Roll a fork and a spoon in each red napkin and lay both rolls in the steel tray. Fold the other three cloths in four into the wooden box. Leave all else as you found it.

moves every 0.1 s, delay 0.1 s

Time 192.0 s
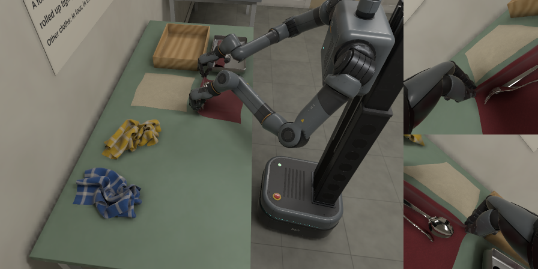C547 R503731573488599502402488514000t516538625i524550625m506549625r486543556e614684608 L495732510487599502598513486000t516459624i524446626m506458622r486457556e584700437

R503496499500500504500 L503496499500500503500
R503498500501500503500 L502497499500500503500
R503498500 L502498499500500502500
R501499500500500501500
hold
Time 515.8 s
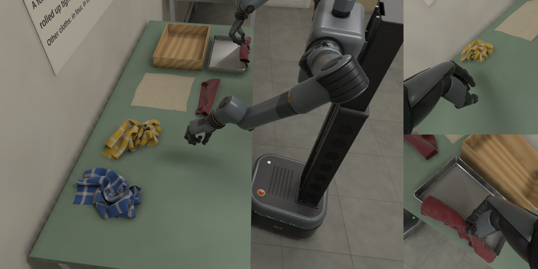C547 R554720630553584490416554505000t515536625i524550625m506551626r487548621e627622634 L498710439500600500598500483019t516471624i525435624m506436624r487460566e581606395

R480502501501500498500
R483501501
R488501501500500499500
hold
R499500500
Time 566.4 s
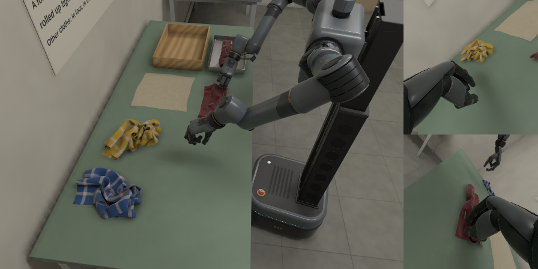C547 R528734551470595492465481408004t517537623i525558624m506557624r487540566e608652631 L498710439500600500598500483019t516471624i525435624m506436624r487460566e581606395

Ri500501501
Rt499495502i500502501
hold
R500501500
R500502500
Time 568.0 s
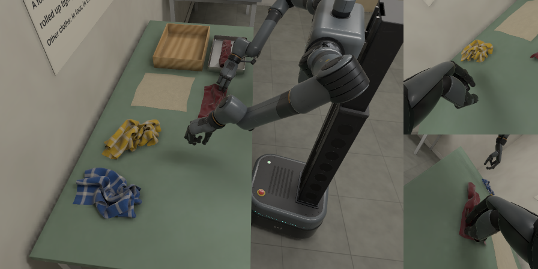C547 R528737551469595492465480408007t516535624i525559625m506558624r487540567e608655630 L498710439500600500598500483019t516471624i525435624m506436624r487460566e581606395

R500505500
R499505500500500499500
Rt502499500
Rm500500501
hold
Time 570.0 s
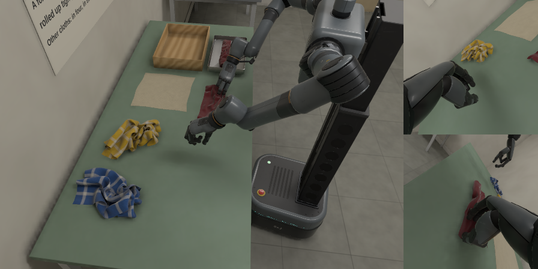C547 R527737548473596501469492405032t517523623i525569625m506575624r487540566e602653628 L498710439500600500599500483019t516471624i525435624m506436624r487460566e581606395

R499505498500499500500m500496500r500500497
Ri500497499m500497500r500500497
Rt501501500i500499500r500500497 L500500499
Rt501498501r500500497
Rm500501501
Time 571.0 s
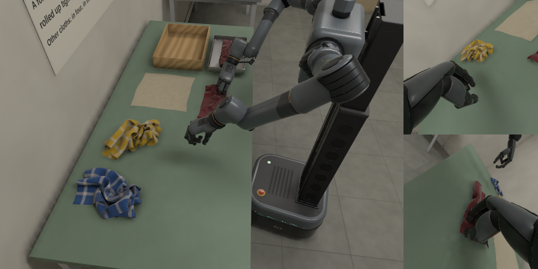C547 R527737548473596501470492405019t516532622i525564624m506571624r487541561e601654628 L498710438500600500599500483019t516471624i525435624m506436624r487460566e581606395

R500503500498497500500t501491502i501507501m500501501r500499504
R500503501t501491501i501507500r500500504
Rt501490501m500501500r500500503
Rt501490501i500502500
Rt501491501m500501500
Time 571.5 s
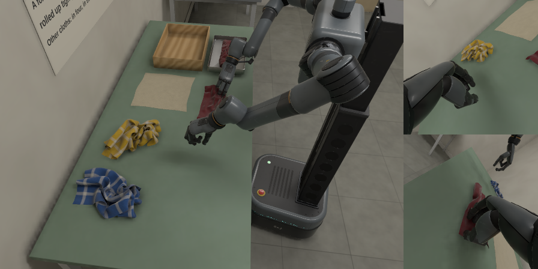C547 R527737547472596498473491404030t516525623i526572624m506572624r487540567e600651628 L498710438500600500599500483019t516471624i525435624m506436624r487460566e581606395

Rt501491501
Rt501491501
hold
Rt501491502
hold
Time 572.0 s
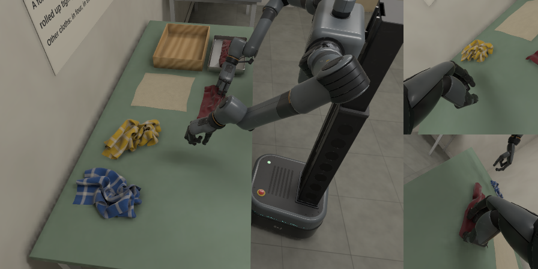C547 R527737547472596498473491404033t516523623i526572625m506572624r487540567e600651628 L498710438500600500599500483019t516471624i525435624m506436624r487460566e581606395

Ri500501500
Rt502492501
Rt502492501i500502500
hold
hold
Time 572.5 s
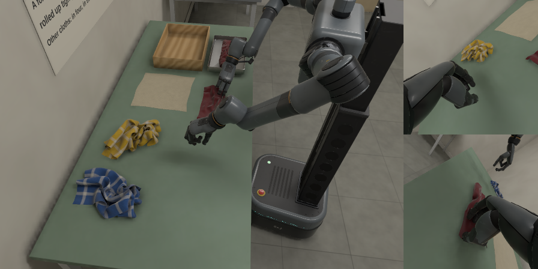C547 R527737547472596498473491404033t517522624i526572624m506572624r487540567e600651628 L498710438500600500599500483019t516471624i525435624m506436624r487460566e581606395

Rt502491501i500502501
hold
hold
hold
hold
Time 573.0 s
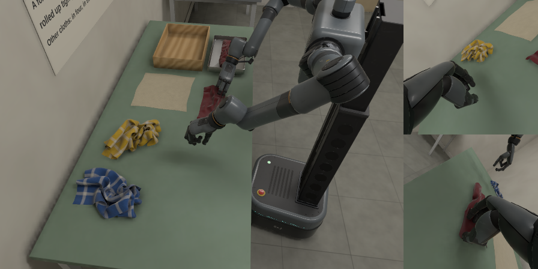C547 R527737547472596498473491404034t517522624i526572625m506572624r487540567e600651628 L498710438500600500598500483019t516471624i525435624m506436624r487460566e581606395

hold
Ri500503500 L501502506500502500500t500502499i500499500m500499500
L503503512500504500500t500507499i501493500m500493500
Rm500501501 L506504518500506500500t500512500i501488501m500488501
L507505522500508500500t500514500i501487500m500486500
L508506524500509500500m500491500
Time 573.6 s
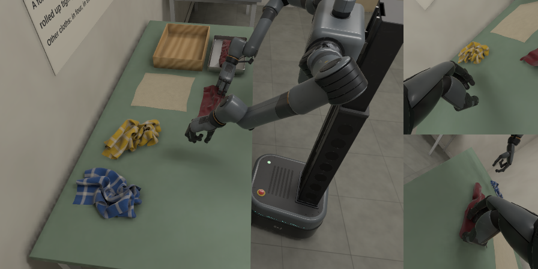C547 R527737547472596498473491404034t517522624i526572625m506572625r487540567e600651628 L500712444500600500597500476036t516479624i526426625m506427625r487460566e579608394

Rm500501500 L508507524500509500500
Rt502491501 L508507524500509500500
L507506524500509500500
L508507524500508500500
Rm500501500 L508508524500507499500
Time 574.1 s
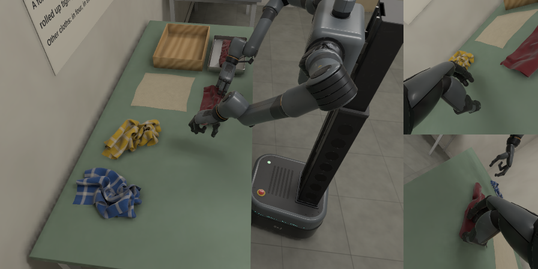C547 R527737547472596498473491404034t517521624i526572625m506572625r487540567e600651628 L504715455500600500592500461050t516487623i527420624m506420624r487460566e575612394

L508509523500506499500
Rt502491500 L508509523500506500500
L509510523500506500500
Rt501491500 L509510523500505500500
L508509523500505500500
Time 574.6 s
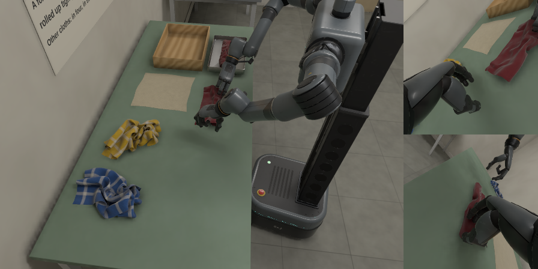C547 R527737547472596498473491404037t517519623i526574625m506573625r487540567e600651628 L510720469500600500586500450050t516487623i527420624m506420624r487460566e567621394

Rt501502500i500497499m500498499 L508509522500505500500
Rt501511499i499493499m500494499r500500497 L507508518500505500500
Rt501519496i499490498m500491497 L505505513
Rt502520496i499491499m500492498r500500497 L502503506500501500500
Rt501511498r500500497
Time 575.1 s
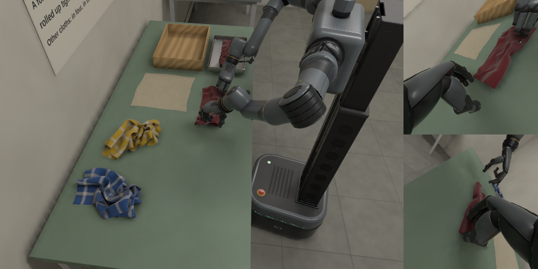C547 R527738548473596499473491404018t517531621i525566623m506566622r487540564e600651628 L513724479500600500582500443050t516487623i527420624m506420624r487460566e562627394

Rt500500501i500498500m500498501r500500497
Rt499495502r500500497
Rt500495502i500500501r500500497
Rt500495502m500500501r500501498
Rt500498501i500499500m500499500
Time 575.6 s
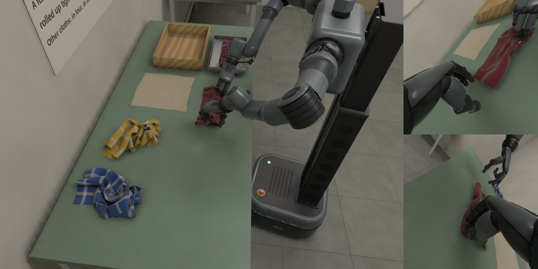C547 R527738547473596498473490404011t517535621i525563623m506563623r487540560e600651628 L513724479500600500582500443050t516487623i527420624m506420624r487460566e562627394

Rt501507499i500495499m500495499r500501501
R500502501t502516495i499490497m500491497r500501500
R500501501t502518493i499490497m500490496r500501499
Rt501514494i499492497m500492497r500501498
Ri499491497
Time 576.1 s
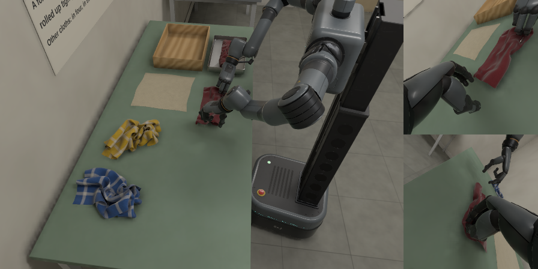C547 R527738547473596498473491404000t518544619i524557623m506555621r487542558e600651628 L513724479500600500582500443050t516487623i527420624m506420624r487460566e562627394

Rm500495498r500501499
Rt502512495m500494498r500500499
Rt502513495i499490497r500500499
Rm500494498
Rt502514494i499489496m500493497
Ri499489496
Rt502515494m500493497
hold
Ri499489496m500492497
Rt502516493i499488496
hold
Ri499487496m500492496
Rt502517492
Rt502518492i499487495m500491496 L500500501
L499501504500499500500e495500501
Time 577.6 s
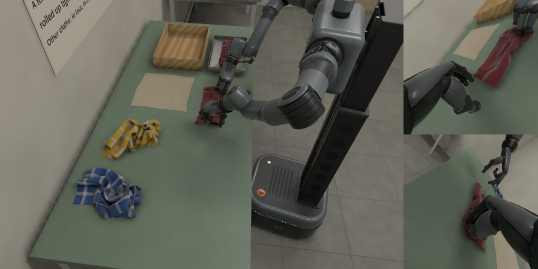C547 R527737547473596498473490404000t518543621i524555625m506552623r486543556e600651628 L513724479500600500582500443050t516487623i527420624m506420624r487460566e562628394

L499502507500498500500
Rt502519492 L498503510500496500500
L498504513500495500500
L497504514500494500500
Rm500491495 L498504514500494500500
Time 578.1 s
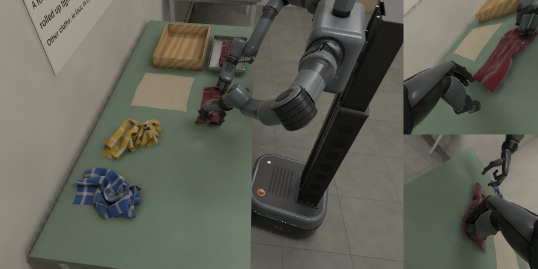C547 R527737547473596498473490404000t517543621i524555625m506552623r486543556e600651628 L512726484500600500586500449050t516487623i527420624m506420624r487460566e557633396

Ri499486494 L498504514500495500500
L498504514500495500500
L498505514500494500500
L499507513500494500500
L501509512500493501500
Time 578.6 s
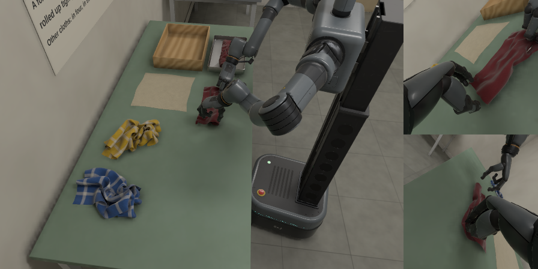C547 R527737547473596498473490404000t517543621i524555625m506552623r486543556e600651628 L511728491500600500591500458050t516487623i527420624m506420624r487460566e550642401

L502509510500493501500
L501508508500494500500
L501507506500496500500
hold
hold
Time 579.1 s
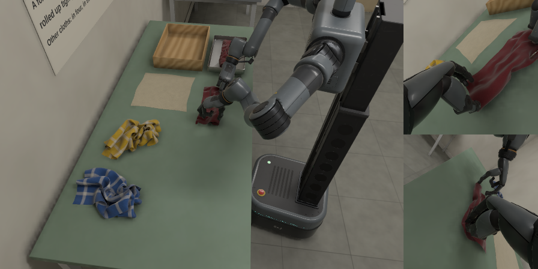C547 R527737547473596498473490404000t517543621i524555625m506552623r486543556e600651628 L512732495500600500595500467050t516487623i527420624m506420624r487460566e547648404

hold
L500502501500499500500t500498500
L501504501500498500500t501492500i500503500m500503500
L501506502500497500500t500497500i500502500m500502500
L502507502500496500500t500496500i500502500m500502500
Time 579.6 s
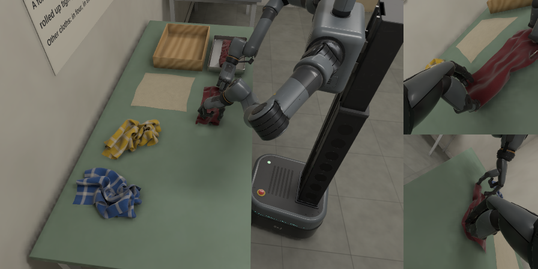C547 R527737547473596498473490404000t517543621i524555625m506552623r486543556e600651628 L513734496500600500595500470044t517482623i526422624m506422624r487460566e547650404

L502506502500496500500t501489499i500506500m500506499r500499498
L501505501500497500500t500498500i500501500m500501500r500499500
Lt500504500r500500501
Li500498500
hold
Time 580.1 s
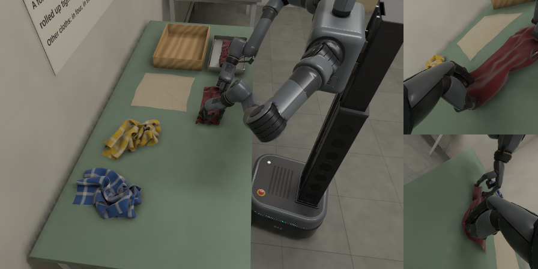C547 R527737547473596498473490404000t517543621i524555625m506552623r486543556e600651628 L513736496500600500597500474040t517480623i526424624m506424624r487460566e546653406

hold
hold
L500502501e497498502
L500504501
L500504500
L500502500
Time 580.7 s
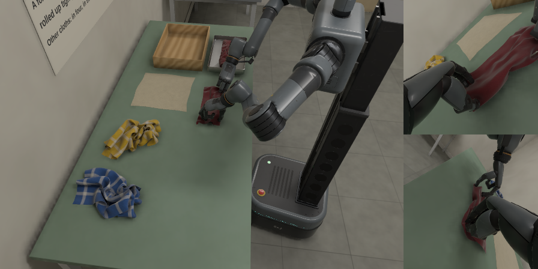C547 R527737547473596498473490404000t517543621i524555625m506552623r486543556e600651628 L513737497499600500597501474042t517482623i526424624m506423624r487460567e546653406

hold
hold
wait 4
L499503501
L499505501
L500503500
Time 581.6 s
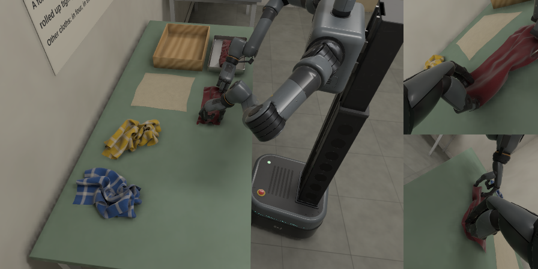C547 R527737547473596498473490404000t517543621i524555625m506552623r486543556e600651628 L513738497499600500597501474043t517483623i526424624m506423624r487460567e545654407

hold
hold
R499502499
R499502498 Lt500500501
R498501497
R497500495
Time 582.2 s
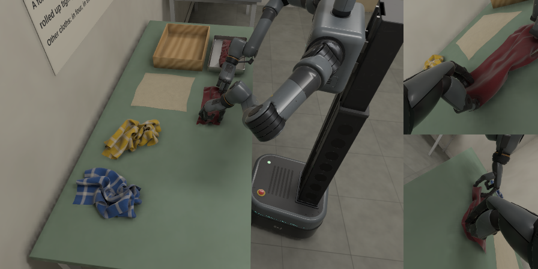C547 R527737547473596498473491404000t517543621i524555625m506552623r486543556e599651627 L513738497500600500597500474042t516482624i526424624m506423624r487460567e545654407

R496500494
R497500494t502516493i499488495m500492496
R498499494t501509497i499492497m500495498
R498499494t501508497m500496498 Lt501500500
R498500494t501506498i499493498m500497499 L500503499500500500500
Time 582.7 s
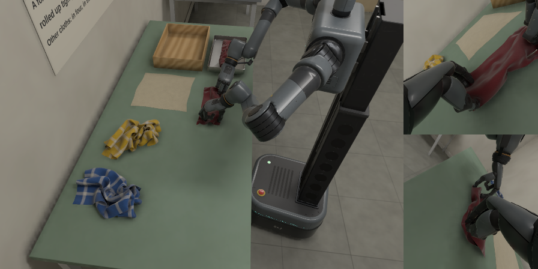C547 R526737544473596498473491404000t517543622i524555625m506552623r486543556e598653626 L513738497500600500597500474042t516482624i526424624m506423624r487460567e545654407

R498500494
R498500494 Lt501501500
R498500494
R498500494m500497498
R498501494
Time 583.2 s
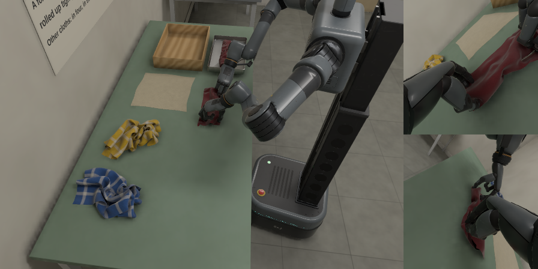C547 R525737541473596498473491404000t517542622i524555625m506552624r486543556e597655625 L513738497500600500597500474043t517483624i526424624m506423624r487460567e545654407

R498501495
R499500496t501509497i499493497m500496498
R499500498t501507498 Lt501500500
Rt501509497
Rt501507498
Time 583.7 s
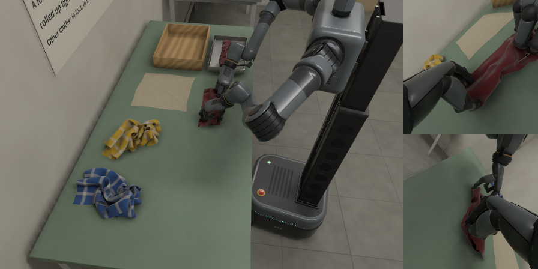C547 R524737539473596498473491404000t517542622i524555625m506552624r486543556e596656624 L513738497500600500597500474043t517483624i526424624m506423624r487460567e545654407

hold
Rt501510497i499492497m500495498
Rt501507497i499493497m500496498
hold
Rt501509497i499492497
Rt501508498i499493498
hold
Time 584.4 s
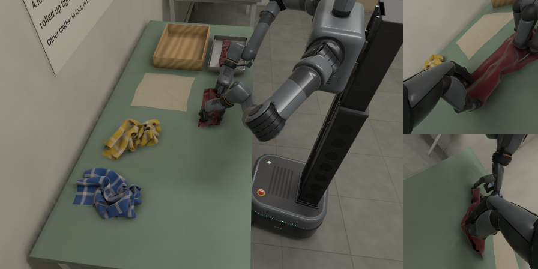C547 R524737539473596498473491404000t517542622i524555625m506552624r486543556e596656624 L513738497500600500597500474043t517483623i526424624m506423624r487460567e545654407

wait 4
Ri499492497
hold
hold
R499501498
R499501497
R498501496t501510497m500495498 L500502500
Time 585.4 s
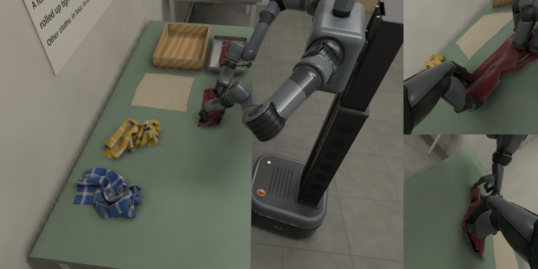C547 R524737538473596498473491404000t517542623i524555625m506552624r486543556e596657624 L513738497500600500597500474043t517483623i526424624m506423624r487460567e545654407

R497500495t501508497
R497500494
R498500494t501509497
R498500495
R497500495
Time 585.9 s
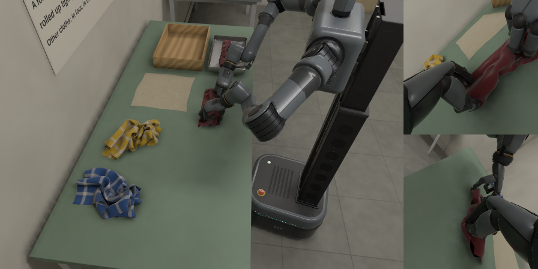C547 R523737536473596499473491404000t517542623i524555625m506551624r486543556e594658622 L513738497500600500597500474043t517483623i526424624m506423624r487460567e545654407

R497500494
R498500494t501512496i499490497m500494497
R498500495t501514494i499489496m500493496
R499500496t502517493i499488495m500492496
Rt502520491i499486494m500490495 Lt502499500
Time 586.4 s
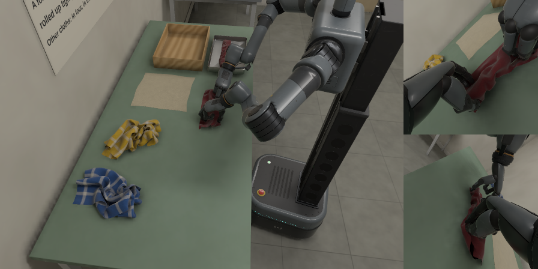C547 R522737533473596498473491404000t517542623i524554625m506551624r486543556e593659621 L513738497500600500597500474043t517483624i526424624m506423624r487460567e545654407

Rt502518493i499487495m500491496
Rt501510496i499491497m500495497
Rt501510497i499492497
hold
Lt500495500i500504500m500505500
Ri499491497 L501500500
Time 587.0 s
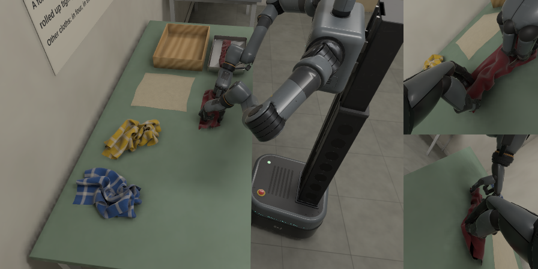C547 R522737533473596498473491404000t517542623i524555625m506551624r486543556e593660621 L513738497500600500597500474043t517483623i526424624m506423624r487460567e545654407

Li500504500m500505500
Lt500496500i500504500m500505500
Lt500496500i500504500
L500500499t500496500i500504500m500505500
Lt500495500i500504500m500505500
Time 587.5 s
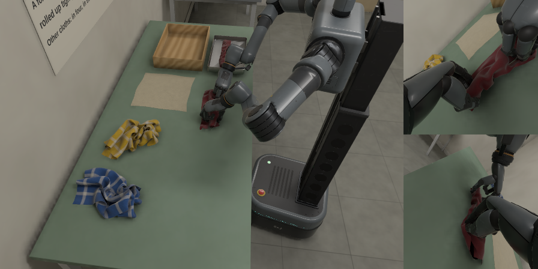C547 R522737533473596498473491404000t517542623i524555626m506551624r486543556e593660621 L513738497500600500597500474031t517478624i526430624m506431624r487460567e545654407

L501500500t500495500i500504500m500505500
L501500500t500495500i500504500m500505500
Lt500495500i500504500m500505500
Lt500495500i500504500m500505500
Lt500495500i500504500m500505500
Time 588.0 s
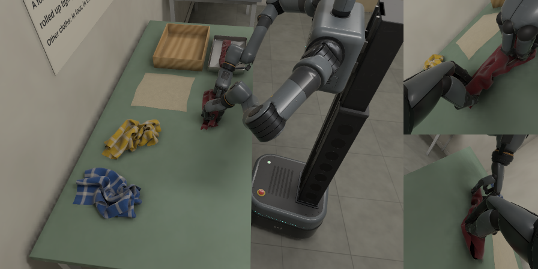C547 R522737533473596498473491404000t517542623i524555626m506551624r486543556e593660621 L514738496500600500597500474016t517471624i525437625m506440625r487460567e546654406

L501501499t500495500i500505500m500505500
Lt500494500i500505500m500505500
Lt500494500i500505500m500505500
Lt500493500i499505500m500505500
Li499507499m500506499
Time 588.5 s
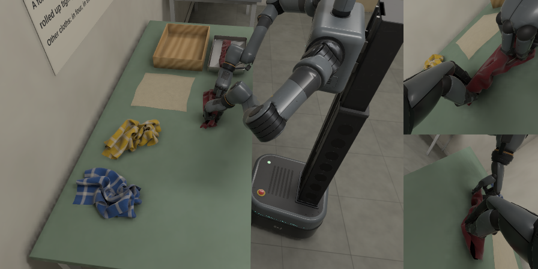C547 R522737533473596498473491404000t517542623i524555626m506551624r486543556e593660621 L514738496500600500597500474006t517466625i525442625m506446625r487460567e546654406

Lt500496499i499508499m500507499
Lt501488497i499506498m500505498
Lt502478493i499510496m500509495r500500498
Lt503469488i499514494m500513492r500500497
Lt504467487i499515494m500514492r500500497
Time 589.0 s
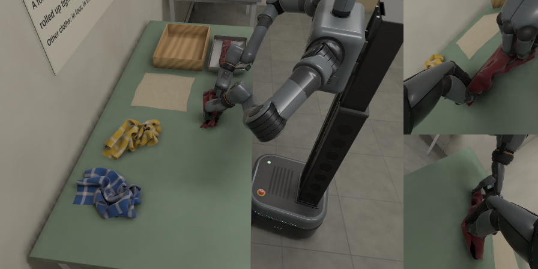C547 R522737533473596498473491404000t517542623i524555626m506551624r486543556e593660621 L514738496500600500597500474004t516467625i524444625m506448626r487460566e546654406

Lr500500497
Lr500500497
Lr500500497
R499500501 Lr500500497
R500500502 Lr500500497
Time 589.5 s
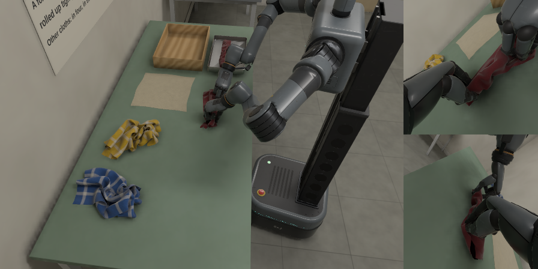C547 R522737533473596498473491404000t517542623i524555626m506551624r486543556e593659621 L514738496500600500597500474004t516466625i524444625m506448626r487460561e546654406

R500499503
R501498505 Lr500499498
R501498506
R501499506 Lr500499499
R500499506 Lr500499499
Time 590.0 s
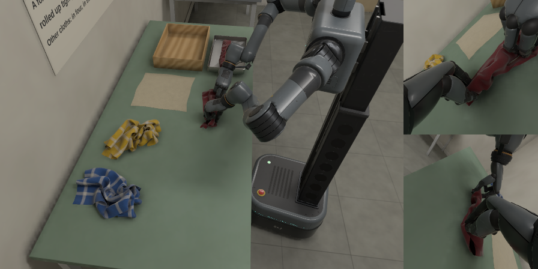C547 R523736535473596498473491404000t517542623i524555626m506551624r486543556e594658622 L514738496500600500597500474004t516466625i524445625m506448626r487459557e546654406

R501499507 Lr500498499
R501500507
R501500506
R501500506
R501500506
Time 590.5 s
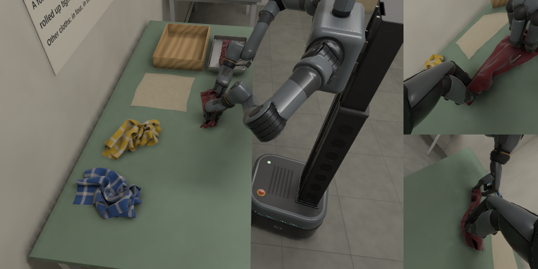C547 R523736539473596498473491404000t517542623i524555626m506551624r486543556e595655624 L514738496500600500597500474004t516466625i524445625m506448626r486457556e546654406

R501500507
R501500507
R501500506
R501500506m500494497
R501500506
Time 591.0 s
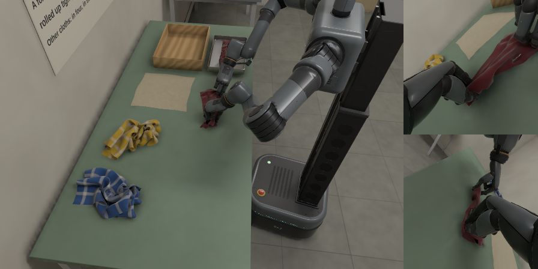C547 R524736542473596498473491404000t517542623i524555626m506552624r486543556e596653625 L514738496500600500597500474004t516466625i524445625m506448626r486457556e546654406

R501500506
hold
Rt501513495i499489496m500493496
Rt501516494i499488496m500491496
Rt502518493i499486495m500490495
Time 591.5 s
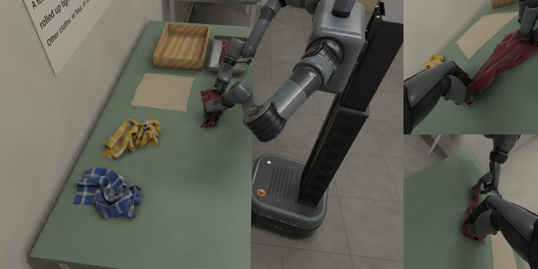C547 R524736544473596498473490404000t517542623i524555626m506552625r486543556e597652626 L514738496500600500597500474004t516466625i524445625m506448626r486457556e546654406

Rt502521491i499485494m500489494
Rt503523489i499483493m500488493
Rt503525489m500487493
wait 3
Ri499482493
hold
Rt503525488
Rm500486492
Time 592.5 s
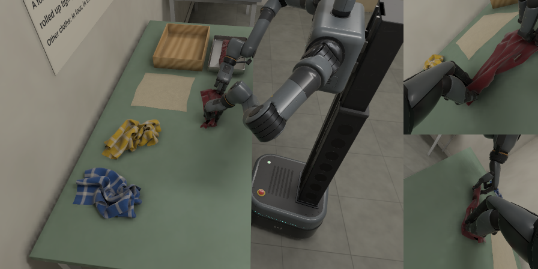C547 R524736544473596498473490404000t517542623i524554626m506551625r486543556e597652626 L514738496500600500597500474004t516466625i524445625m506448626r486457556e546654406

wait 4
R500501502
R500500503
R500500504
R500500505
R500500506
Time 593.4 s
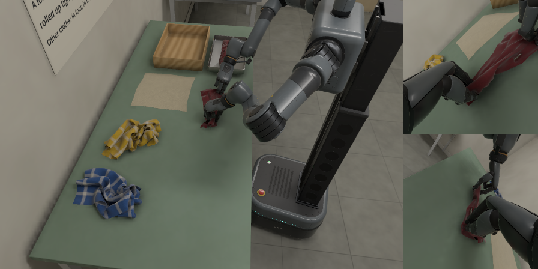C547 R524736544473596498473490404000t517542623i524554626m506551625r486543556e597652626 L514738497500600500597500474004t517466625i524445625m506447626r486457556e546654406

R500500506
R500500506
R500500505
R500500505
hold
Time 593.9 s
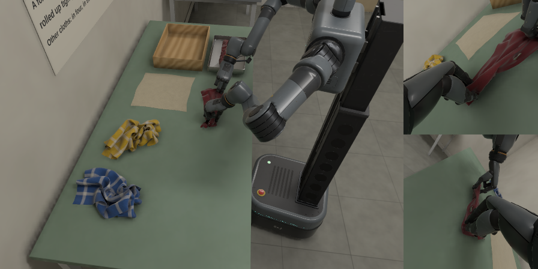C547 R524735546473596498473490404000t517542623i524554626m506551625r486543556e598649627 L514738497500600501597500474003t517466625i524445625m506447626r486457556e546654406

R500501504
hold
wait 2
Rt504531484i498479491m500483490 Lt505461482i498519492m500519489
Rt505532482i498478490 Lt505459480i498520491m500520488
R502500504t505533482m500482489
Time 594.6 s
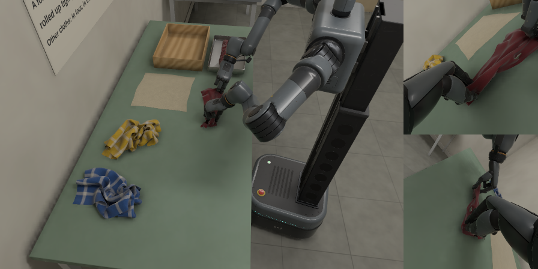C547 R524735547473596498473490404000t517543623i524554626m506551625r486543556e598649627 L514738497500600501597500474003t517466625i524445625m506447626r486457556e546654407

R504499505 Lt505459480
R506499506
R505499507
R500499508
R495499508
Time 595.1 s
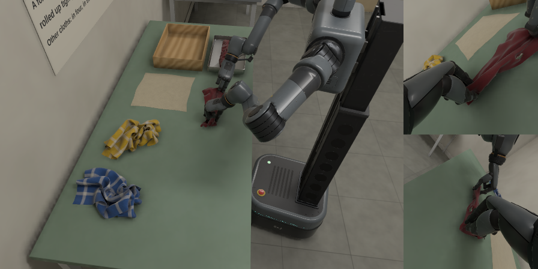C547 R526734548472596497474490404000t517543623i524554626m506551625r486543556e599648628 L514738497500600501597500474003t517465625i524445625m506447626r486457556e546654407

R493499507
R493500507
R497500507
R501501506
hold
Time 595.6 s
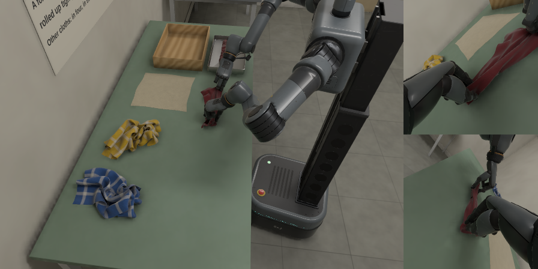C547 R524734549473596497474490404000t516543623i524554626m506552625r486543556e598646627 L514738497500600501597500474003t517465625i524445625m506447626r486457556e546654407

R501501505
hold
hold
hold
hold
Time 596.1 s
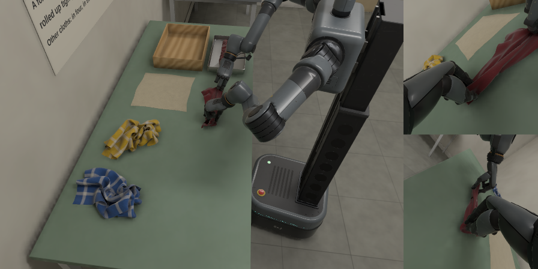C547 R525734549473596497474490404000t516543623i524553626m506553626r486543556e598646628 L514738497500600501597500474003t517465625i524445625m506447626r486457556e546654407

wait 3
R499502504
R499502503
R499503501
R499504499
R499504498
